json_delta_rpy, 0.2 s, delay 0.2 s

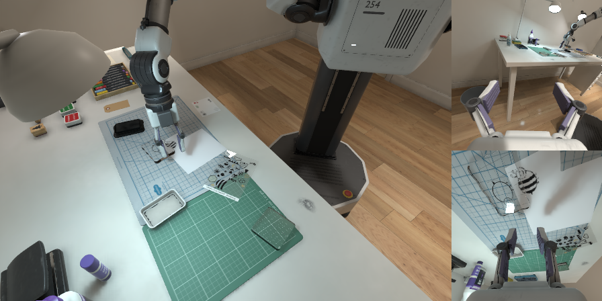R 528 -543 61, 19 13 -97, -59 80 0, 39. L 637 367 89, 34 -94 -7, -93 -34 14, 96. Camera 934 -298 532, -66 -15 -73, -21 98 -1

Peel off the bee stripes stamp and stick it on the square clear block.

{"right": {"position": {"x": 11.4, "y": 31.7, "z": 0.3}, "rotation": {"roll": 1.3, "pitch": -1.3, "yaw": 7.6}}, "left": {"position": {"x": 0.0, "y": 0.1, "z": 0.0}}}
